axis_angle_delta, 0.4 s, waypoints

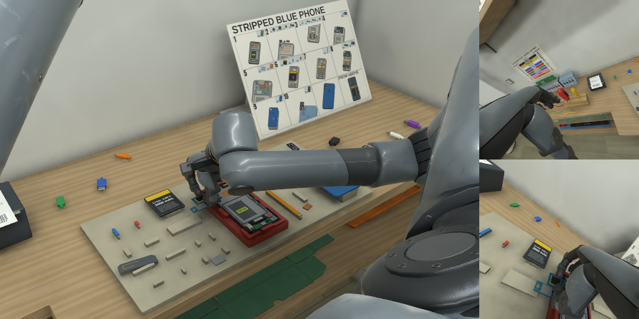R 533 -277 50, -1 0 -100, 80 -60 0, 2, tips 17 32 108, 25 58 109, 6 44 67, -13 41 60. L 517 194 447, 0 0 -100, -100 0 0, 96, tips 17 13 122, 29 -106 123, 6 -107 125, -18 -107 121. Base. Camera 125 413 662, 36 -76 -55, -90 -43 1

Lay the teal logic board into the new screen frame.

right position: -2.1 -5.8 -0.3; rotation: -0.07 0.99 -0.13 0.1; gripper: 0.0; thumb: 0.1 0.2 -0.1; index: 0.0 -0.3 -0.1; middle: 0.0 0.0 0.0; ring: 0.0 0.0 0.0
left position: 0.0 0.0 0.0; rotation: 0.67 -0.72 0.20 0.1
base: 0.0 0.0 0.0
